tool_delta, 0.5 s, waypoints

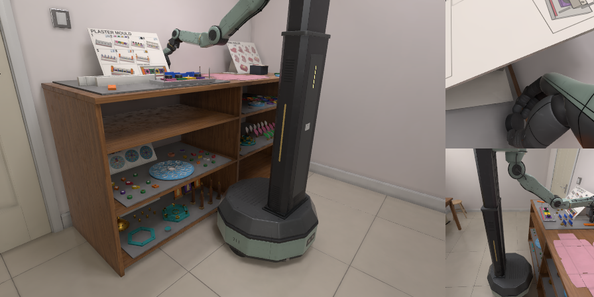R -410 129 1841, 1 98 20, -100 0 2, 31, tips 20 30 149, 31 79 150, 8 80 150, -14 50 69. Base. Camera 1045, 1 35 94, 100 -2 0

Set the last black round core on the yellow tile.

R493455445500500501485t501512498i499495499m500494498r500501498 B500500500
